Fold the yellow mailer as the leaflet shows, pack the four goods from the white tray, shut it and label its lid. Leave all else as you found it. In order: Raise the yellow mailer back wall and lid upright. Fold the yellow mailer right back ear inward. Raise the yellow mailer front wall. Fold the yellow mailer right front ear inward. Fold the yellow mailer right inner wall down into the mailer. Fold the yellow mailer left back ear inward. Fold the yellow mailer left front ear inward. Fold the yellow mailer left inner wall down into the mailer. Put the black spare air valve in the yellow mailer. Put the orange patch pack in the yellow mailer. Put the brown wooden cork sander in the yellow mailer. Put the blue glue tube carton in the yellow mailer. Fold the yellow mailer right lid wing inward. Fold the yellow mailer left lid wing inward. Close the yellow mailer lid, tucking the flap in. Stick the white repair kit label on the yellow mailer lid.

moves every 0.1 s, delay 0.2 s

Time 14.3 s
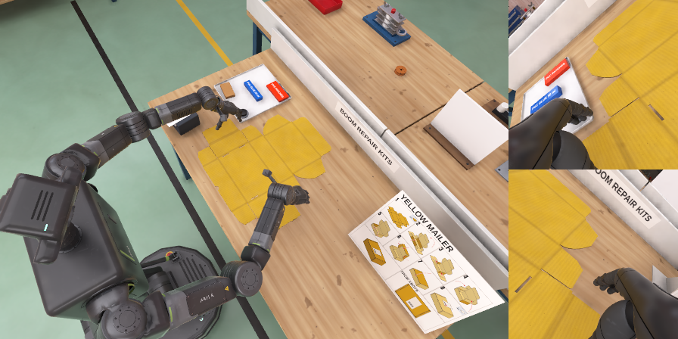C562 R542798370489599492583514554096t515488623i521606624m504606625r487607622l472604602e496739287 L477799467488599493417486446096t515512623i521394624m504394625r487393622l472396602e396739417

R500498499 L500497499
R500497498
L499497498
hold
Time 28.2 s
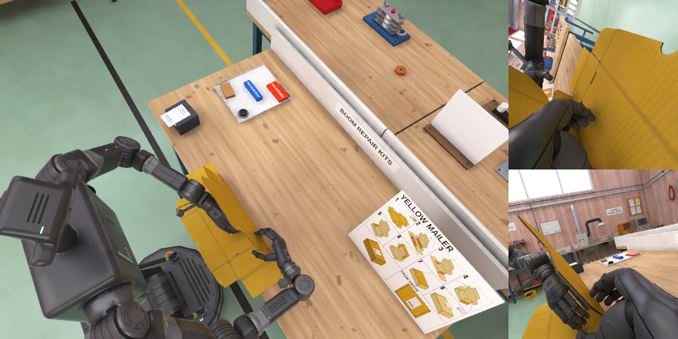C562 R509787326417545534517464592052t515514624i521580625m504581626r488581622l472583609e485762247 L482809355542588523447504584079t515500624i521406626m504407625r488406622l472406607e385759404

R505493503492509509500
R507490504488514513500e494502479 Lt509491501
R509489505487516515500e495500478
R510490506488516516500e496499481
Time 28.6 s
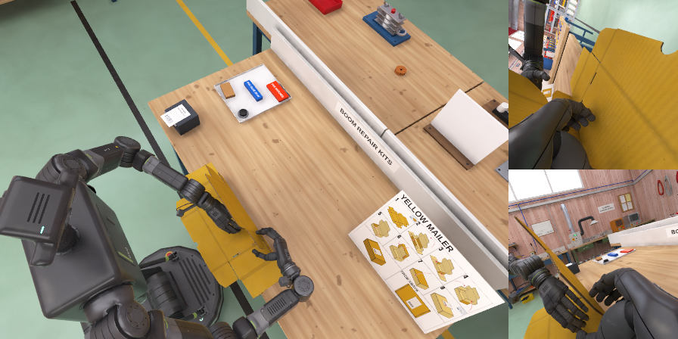C562 R511785327417541538530475592052t515514624i521580626m504581626r488581622l472583609e483763243 L482809355542588523447504584079t515500624i521406625m504407625r488406622l472406607e385759404

R511491508489516517500
R513492509488515517500i500498499 Li502501500
R514494510488515517500
R517495511488515516500 Lt510490501
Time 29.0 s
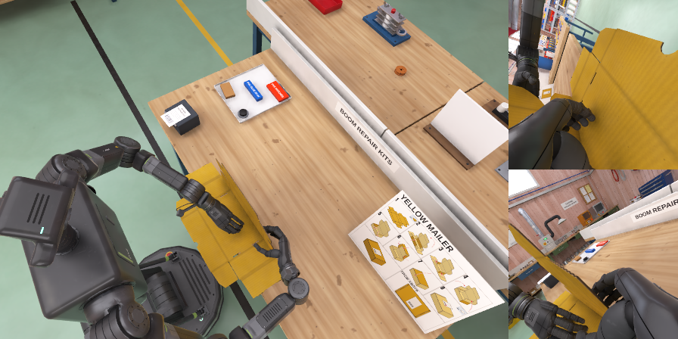C562 R515781330419530550552499585052t515514624i521580626m504581626r488581622l472583609e482762237 L482809355542588523447504584079t515500624i521406625m504407625r488406622l472406607e385759404

R518499514487515516500i500499500
R521502516486514516500
R522505518486514516500
R523508518486514516500i499500500 Lt510490502
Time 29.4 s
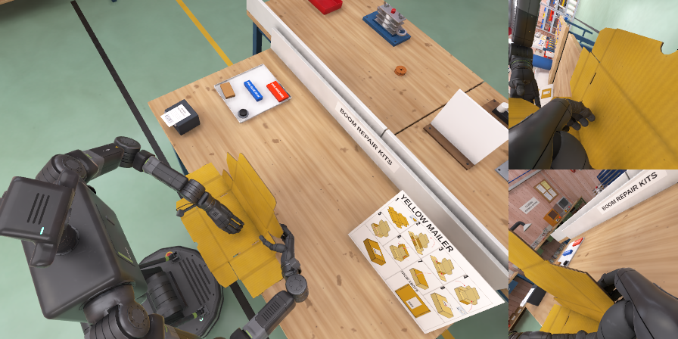C562 R521780336424523561566527571051t515514624i521579625m504581626r488581622l472583609e485760236 L482810355542588523447503585079t515500624i521406625m504407625r488406622l472406607e385759404

R522511517487513516500 Li502502501
R522515516487513517500
R521518516488514518500i501500500 Lt510489501
R519518515489513517500i501501500
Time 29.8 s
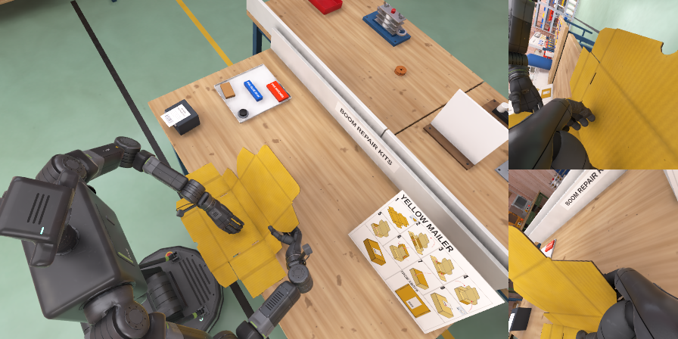C562 R530784343432519571568553551051t515514624i520580625m504581626r488581622l472583609e490756242 L482809355542588523447503585079t515500625i521407625m504407625r488406622l472406607e385759404

R516516512490512516500
R513512510492510512500 L499507502500499503500
R510509507494507508500 L499494503499498504500t510489500
R506505504497503505500 L498483507496495506500
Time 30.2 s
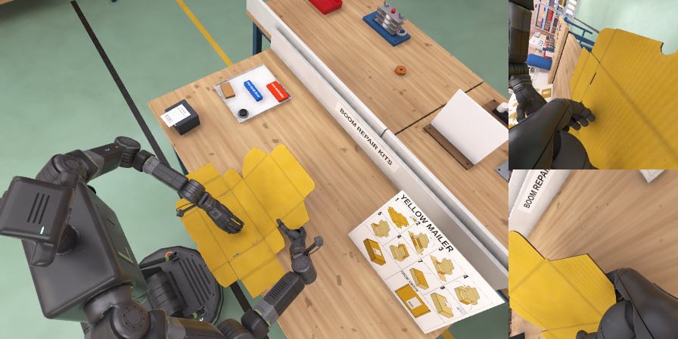C562 R537790348441516579561573531052t515514624i521580625m504581626r488581622l472583609e493754249 L482809355541588524447503584078t515499625i521405625m504407625r488406622l472406607e385759404

R502502501499501502500 L494477514492491507500t506495499
L487479523490487509500t495506500i498499500
L482485530488484510500t492509500
L480488534486482511500t492509499
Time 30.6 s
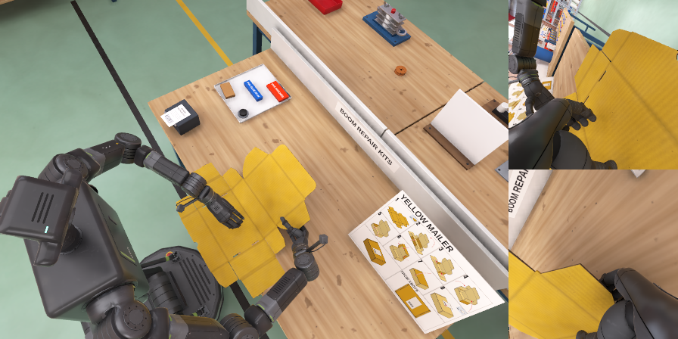C562 R539791349442515580559576527052t515514624i521580625m504581626r488581622l472583609e494754251 L480803360530593519437504578069t523491625i523408626m504407625r488406622l472406607e384756408

R499499500 L480490535486481511500
L481491535486482511500
L481491536487481511500t499501500
L480493536487480510500
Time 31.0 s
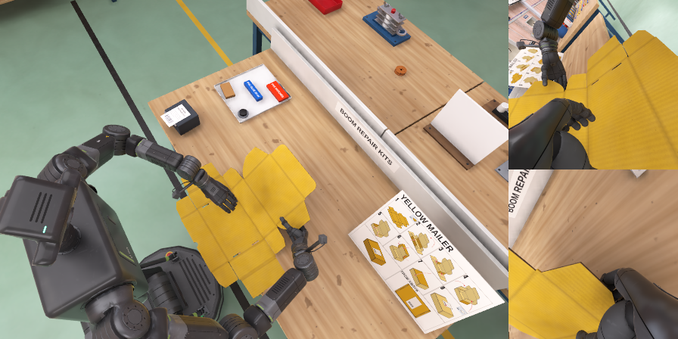C562 R539791350443516580559576527052t515514624i521580625m504581626r488581622l472583609e494754251 L471799373513599506419507559078t516500624i521407626m504407625r488406622l472406607e374750413

L480496533489480508500
L480499534490478507500
L480501534491477505500
L479504533493476504500
